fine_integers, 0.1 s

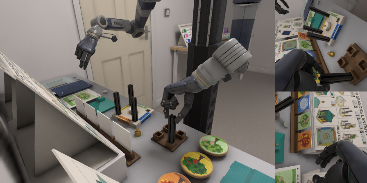R 431 -363 989, 38 -27 -88, 67 74 6, 22, tips 15 28 124, 24 65 125, 6 65 125, -10 40 66, -21 39 59. L 432 148 903, 47 -2 -88, 4 100 0, 11, tips 15 -28 124, 15 -65 125, 7 -43 74, -10 -41 66, -21 -39 59. Base. Camera 814 391 1204, -63 -65 -42, -69 72 -6
43069,-36279,98878,9794,24745,-1606,2216,1507,2806,12386,2366,6528,12505,647,6516,12534,-963,3995,6610,-2144,3931,5942,43172,14753,90289,546,26464,-115,1132,1534,-2785,12364,1548,-6523,12491,657,-4312,7368,-978,-4057,6576,-2136,-3927,5898,0,0,0

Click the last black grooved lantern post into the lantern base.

43067,-36273,98881,9795,24742,-1602,2240,1518,2792,12389,2366,6548,12510,647,6525,12511,-969,4010,6614,-2118,3933,5980,43191,14752,90130,546,26454,-104,1541,1537,-2530,12411,1500,-6885,12611,651,-4318,7426,-981,-4066,6624,-2121,-3932,5948,-4,-1,-1
